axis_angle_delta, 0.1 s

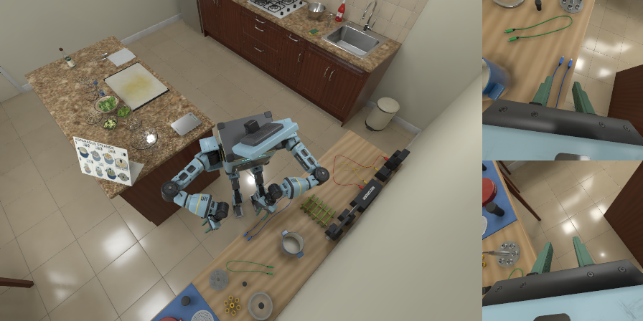R 416 -398 197, 9 -62 -78, -99 -15 1, 40. L 445 -47 192, 33 -48 -81, -83 -55 -1, 40. Base. Camera 871 -277 1643, -50 13 -85, 28 96 -2

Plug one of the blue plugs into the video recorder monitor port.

right position: 0.0 0.2 0.1; rotation: -0.99 0.07 -0.09 0.1
left position: 0.0 0.2 0.0; rotation: -0.77 0.35 0.53 0.1
base: 0.5 -1.4 -1.3
